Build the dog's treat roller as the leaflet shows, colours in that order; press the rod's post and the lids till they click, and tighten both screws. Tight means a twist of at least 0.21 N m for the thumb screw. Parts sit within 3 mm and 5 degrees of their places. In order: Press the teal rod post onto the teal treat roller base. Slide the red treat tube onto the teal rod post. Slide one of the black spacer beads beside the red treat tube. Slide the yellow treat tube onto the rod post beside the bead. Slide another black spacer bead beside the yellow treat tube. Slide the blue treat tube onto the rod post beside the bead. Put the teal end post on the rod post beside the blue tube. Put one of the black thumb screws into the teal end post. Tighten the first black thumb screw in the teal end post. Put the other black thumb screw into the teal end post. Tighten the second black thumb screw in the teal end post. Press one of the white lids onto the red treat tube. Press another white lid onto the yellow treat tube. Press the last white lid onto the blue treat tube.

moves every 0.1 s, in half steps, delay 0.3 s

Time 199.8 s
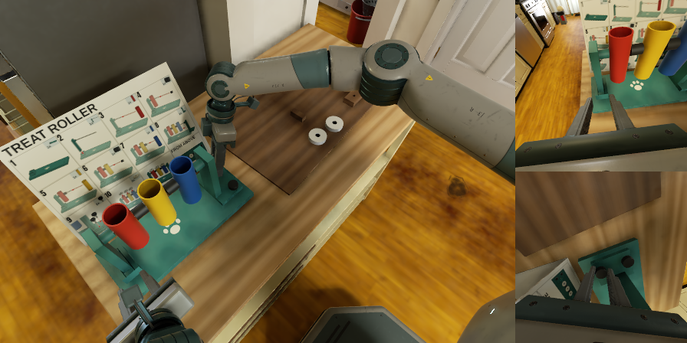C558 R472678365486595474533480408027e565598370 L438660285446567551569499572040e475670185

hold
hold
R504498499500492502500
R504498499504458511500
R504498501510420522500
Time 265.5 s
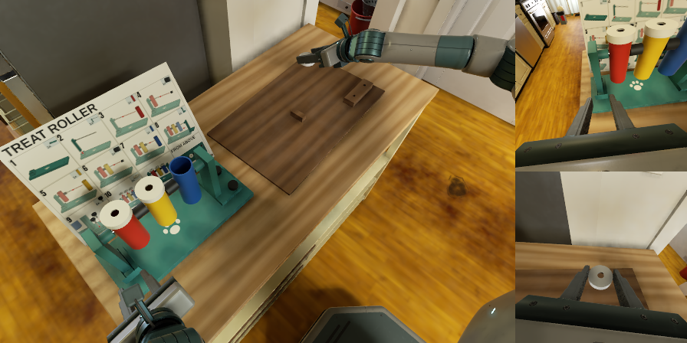C558 R539662468449559563578500563056e653611395 L438660285446567551569500572040e475670185

R438450390500482500500e471480506
R440450387500484500500e469482506
R440450389498484500500
R440448389498484500500
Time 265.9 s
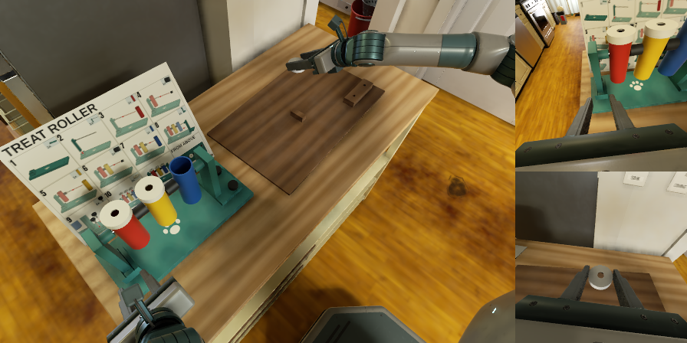C558 R528653449443559557571500571056e651608396 L438660285446567551569499572040e475669185

R440448389500484500500
R440450389500484500500e448482504
R440450389500484500500e442476503
R440450389500482500500
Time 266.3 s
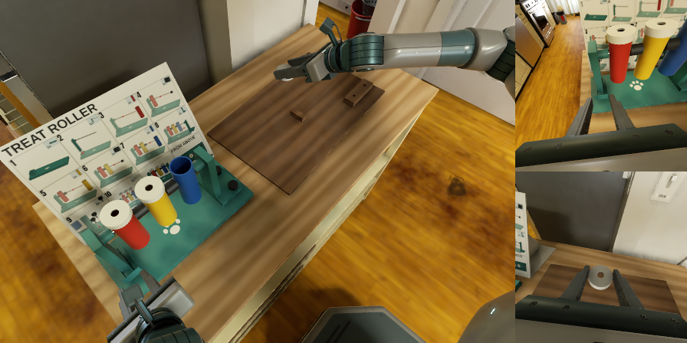C558 R517644429437559551563500577056e645605397 L438660285446567551569499572040e475670185

R442454387500482500500
R440458387500484500500
R440464385498484500500e421482492
R437472384500484500500e415480490
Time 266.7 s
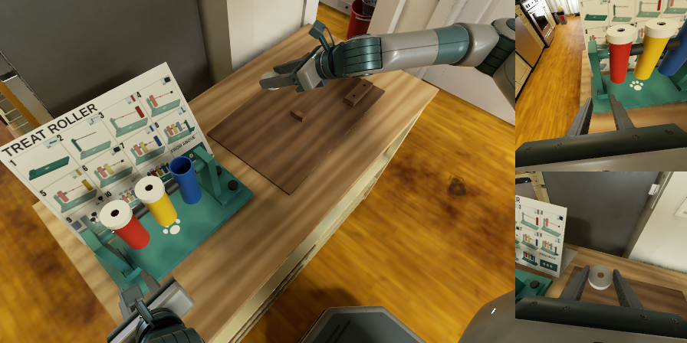C558 R505634407432559544554500584056e632601397 L438660285446567551569499572040e475670185

R439476381500484500500e419482489
R439484381500482500500e411486482
R439488381500482500500
R439492381500482500500
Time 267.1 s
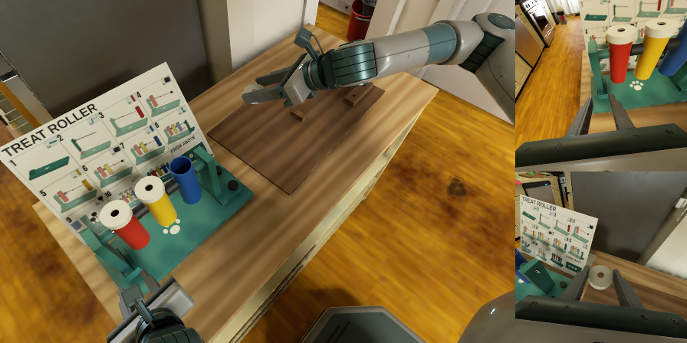C558 R494628387428559537546500589056e618597396 L438660285446567551569499573040e475670185

R439492381498484500500
R439494381498484500500e406498467
R439494381500484502500e407494463
R439494381500484502500e406492457
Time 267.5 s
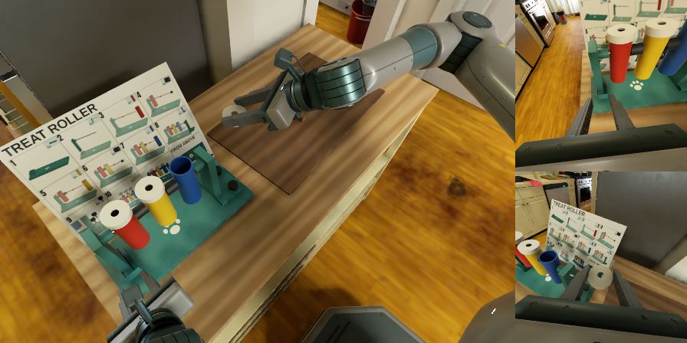C558 R482627366425559529536500593056e602596391 L438660285446567551569499573040e475670185

R444496388500484502500e417496459
R461496422e441498468
R485496462500494500500e473500485
R500498490
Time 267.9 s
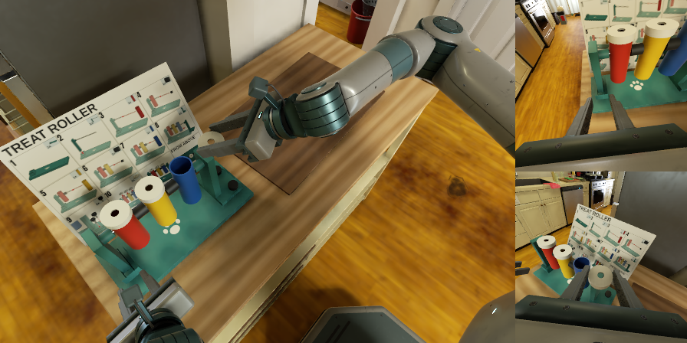C558 R471626345422559522527500596056e585595384 L438660285446567551569499573040e475670185

hold
hold
hold
R502498500
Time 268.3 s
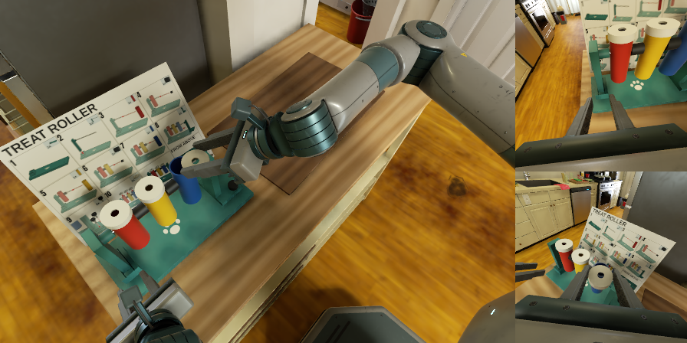C558 R467626337422559519523500597056e582595382 L438660285446567551569499572040e475670185

R504498501
R505498503
hold
R504498501
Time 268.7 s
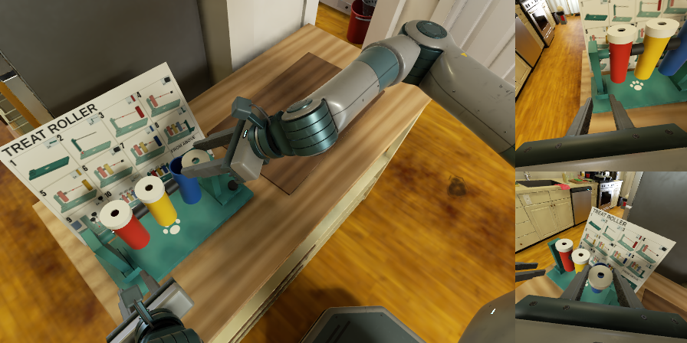C558 R467626337422559519523500597056e582595382 L438660285447567552569499572040e475670185

hold
hold
R484500503
R467502508
R453506511
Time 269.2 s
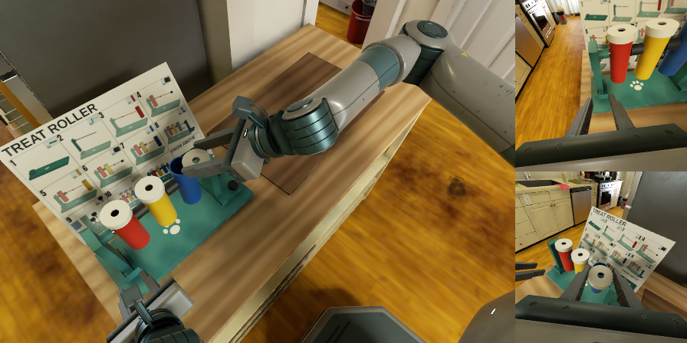C558 R467626338422559519523500597056e582595383 L438660285446567551569499572040e475670185

R453508511
R467514506
R485516505
R498512500
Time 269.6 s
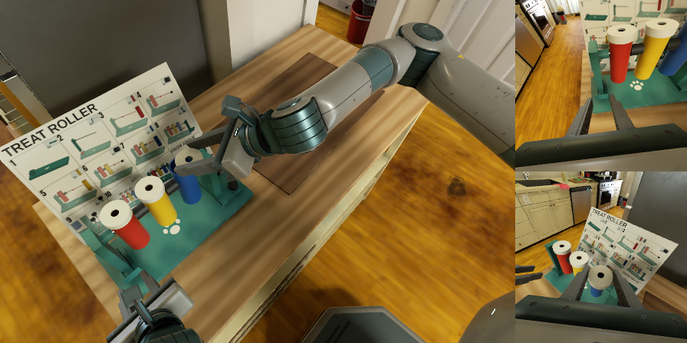C558 R462627339422560519523500597056e579596381 L438660285446567551569499572040e475670185

hold
R504500499
hold
hold
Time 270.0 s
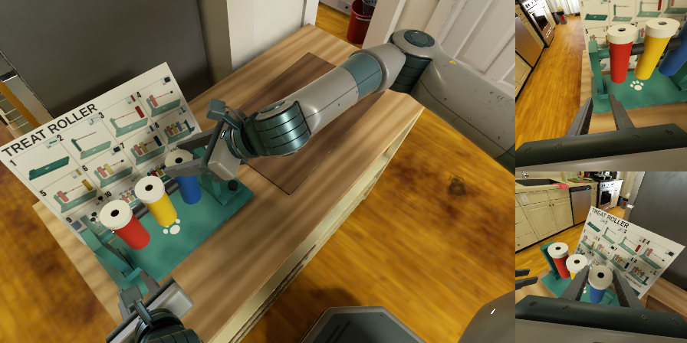C558 R457630340422559519523500597056e577598379 L438660285446567551569499572040e475670185

R502502502
R502506502
R502510502
R502510502
R502510502
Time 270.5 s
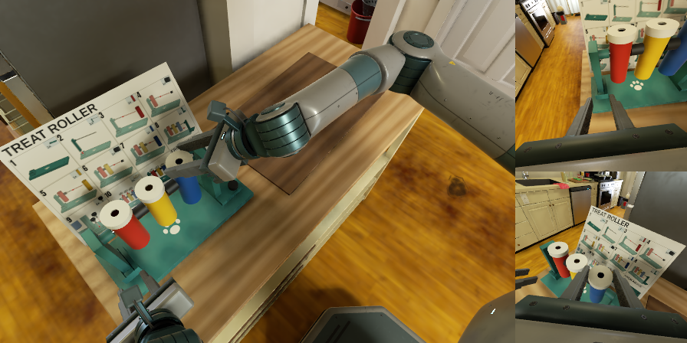C558 R457630340422559519523500597056e577598379 L438660285446567552569499572040e475670185

R502508502
hold
hold
hold
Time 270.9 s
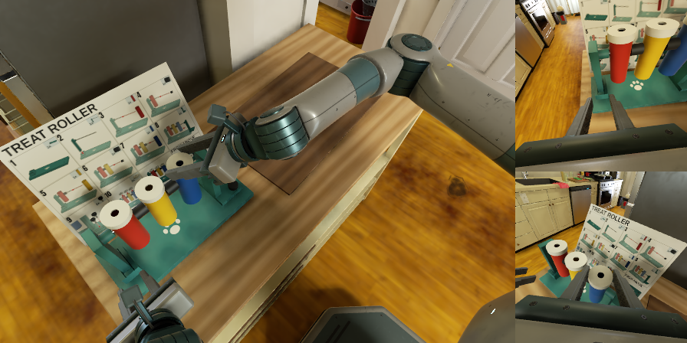C558 R457633340422559519523500597056e577600379 L438660285447567551569499572040e475670185

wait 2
R504498499
hold
R506498501
hold
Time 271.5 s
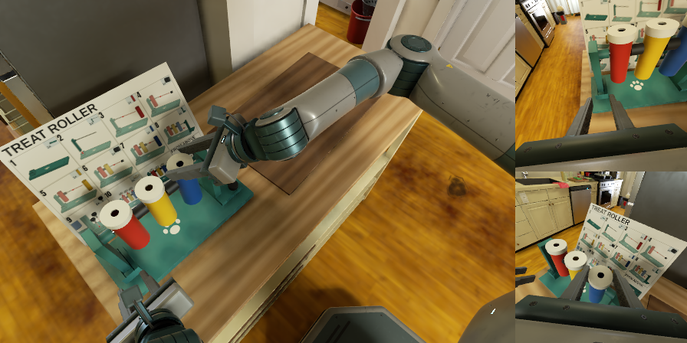C558 R457633340422559519523500597056e577600380 L438660285446567551569499572040e475670185

R504498501
hold
hold
R502502500
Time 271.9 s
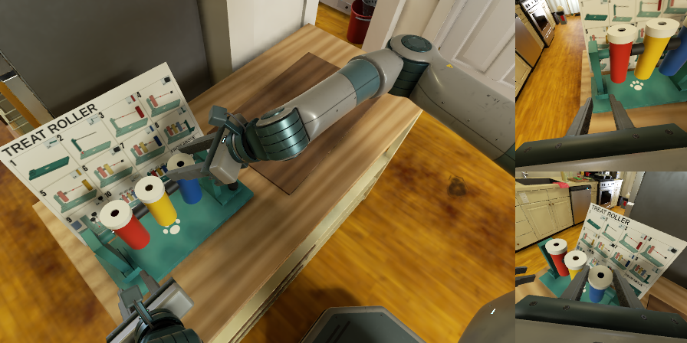C558 R457633340422559519523500597056e577601380 L438660285446567551569499572040e475670185

R502508498
R502514498
R502518498
R502522498
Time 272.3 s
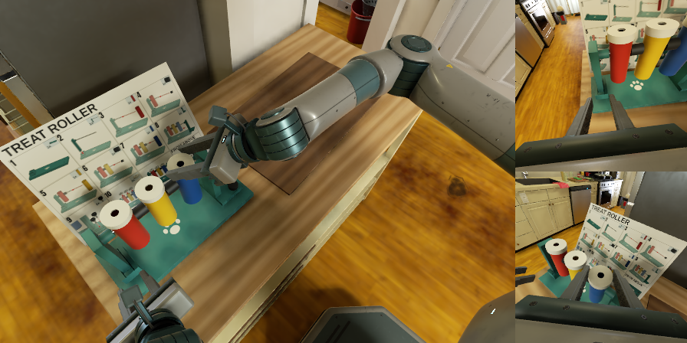C558 R457633340421559519523500597056e577601380 L438660285446567552569499572040e475670185

hold
R502524498497500496500
hold
hold
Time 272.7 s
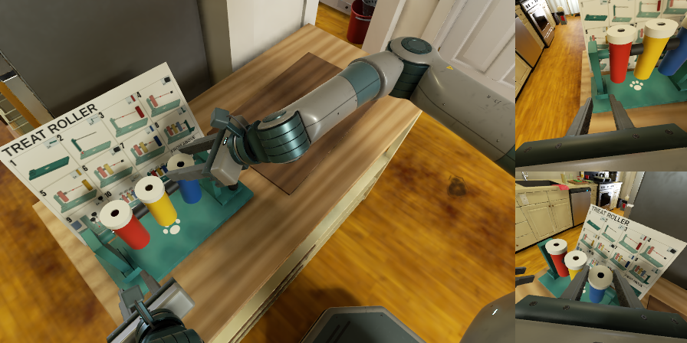C558 R457633340421558519523500597056e577602380 L439660285446567552569499572040e475670185

R500524500
hold
hold
R500512498
R500502498
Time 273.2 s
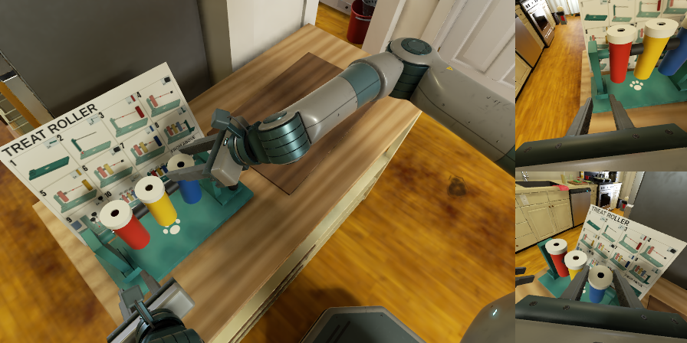C558 R457634340420557519523500597056e577602380 L439660285446567552569499572040e475670185

R500500498
R499500496
hold
hold
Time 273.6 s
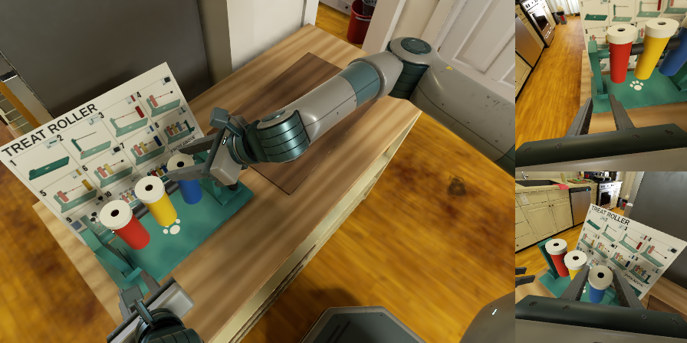C558 R457633340421559519523500597056e577602380 L438660285446567551569499572040e475670185

hold
R502500500500500500514
hold
hold
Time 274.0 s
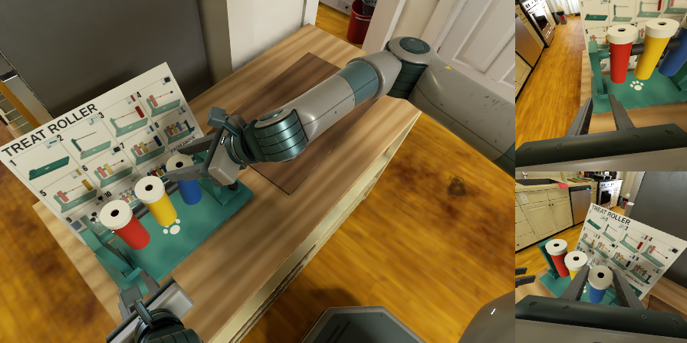C558 R457633340421559519524500597056e577601379 L438660285446567551569499572040e475670185

R504496499
R506492499
R514478497
R524458496500500500503
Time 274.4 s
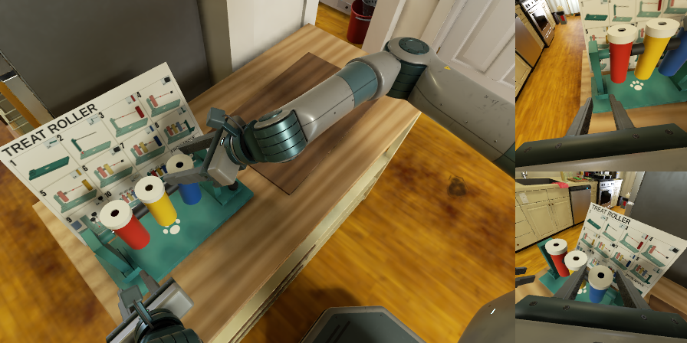C558 R457634340422559519524500597070e576602379 L438660285446567551569499572040e475670185

R533434494
R539416491500500500528e516442507
R545404489
R549400489500500500528
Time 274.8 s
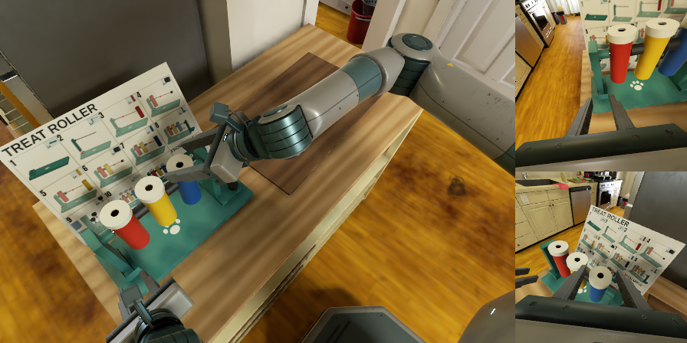C558 R460628339422559519523500597073e578598380 L438660285447567551569499572040e475670185

R551400488
R549406489
R535436493
R518468497
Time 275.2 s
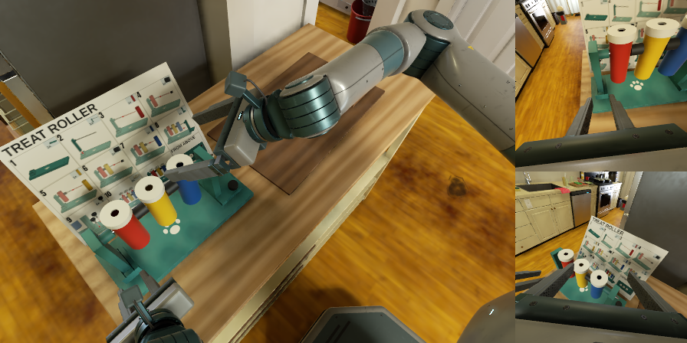C558 R468611337421559519524500597128e582586381 L438660285447567552569499572040e475670185

R506492499
hold
hold
L514480489500500500530e495488497
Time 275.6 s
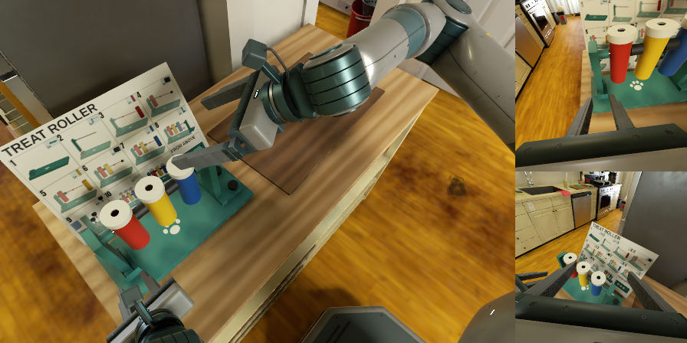C558 R472603336422559519524500597128e584581382 L438660285446567552569499572040e475670185

L525462479500500500540e481468487
L531448472500500500540e467448478
L533448471500500500540e460440473
L531446472500500500540e458434473
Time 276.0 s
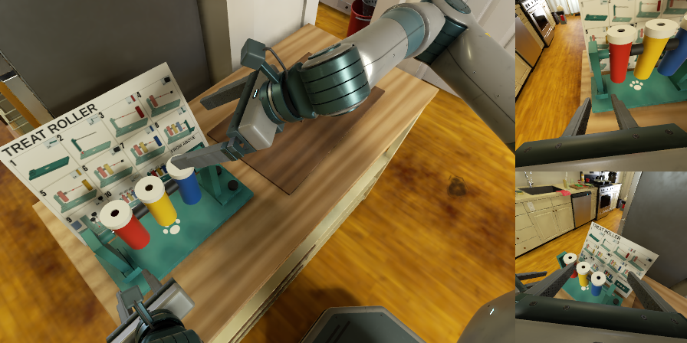C558 R471603336422559519524500597128e583581382 L440658283446567552569499572079e474668184

L529450472e463436474
L521464482e475454484
hold
L506494499
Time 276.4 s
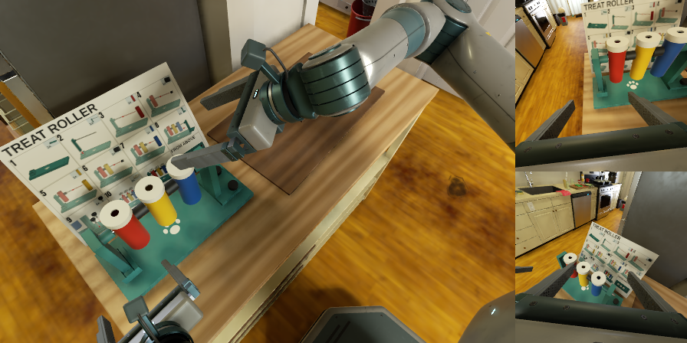C558 R471603336422559519524500597128e583581382 L444650279446567552569499573128e468660181

hold
hold
hold
hold
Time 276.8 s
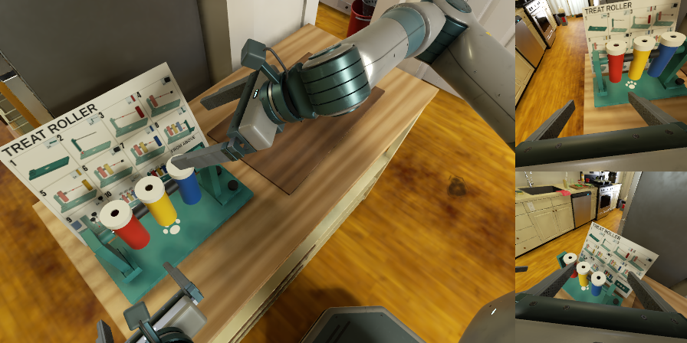C558 R471603336422559519524500597128e583581382 L446647277446567551569499572128e465654178

hold
hold
hold
hold
